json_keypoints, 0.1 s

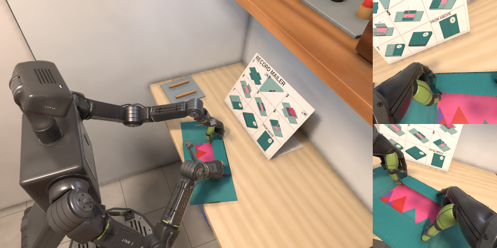R 536 -52 24, 6 37 -93, 100 -9 2, 77, tips 15 -16 121, 16 108 123, 6 43 74, -10 40 66, -22 39 60. L 617 93 22, -10 -25 -96, -96 -22 16, 25, tips 15 -24 124, 15 -85 125, 6 -44 74, -10 -40 66, -21 -39 60. Base. Camera 226 -638 1062, 22 63 -75, 94 -34 -1
{"right": {"points": [529.2, -97.2, 135.3, 487.6, -48.0, 23.1, 584.0, -56.7, 25.3], "thumb": [15.3, -16.5, 121.3], "index": [16.5, 107.6, 122.8], "middle": [6.3, 43.3, 74.3], "ring": [-9.7, 40.1, 66.2], "little": [-21.6, 39.1, 59.6]}, "left": {"points": [629.5, 123.9, 137.4, 595.5, 88.4, 25.6, 638.5, 98.4, 18.4], "thumb": [14.6, -24.4, 123.8], "index": [15.0, -84.6, 124.9], "middle": [6.1, -43.5, 74.3], "ring": [-10.2, -40.4, 65.9], "little": [-21.5, -39.1, 59.7]}, "base": [0.0, 0.0, 0.000]}

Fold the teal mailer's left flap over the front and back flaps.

{"right": {"points": [531.4, -97.6, 135.3, 489.8, -48.5, 23.2, 585.1, -57.1, 25.0], "thumb": [15.5, -16.3, 121.2], "index": [15.6, 105.5, 123.9], "middle": [6.3, 43.3, 74.4], "ring": [-9.8, 40.1, 66.3], "little": [-21.4, 39.2, 59.6]}, "left": {"points": [631.4, 124.2, 130.6, 602.8, 90.1, 18.2, 631.1, 96.8, 12.8], "thumb": [18.3, -35.2, 121.3], "index": [14.7, -82.9, 125.1], "middle": [6.1, -43.5, 73.8], "ring": [-10.3, -40.4, 65.9], "little": [-21.2, -39.0, 58.9]}, "base": [0.1, 0.0, 0.000]}
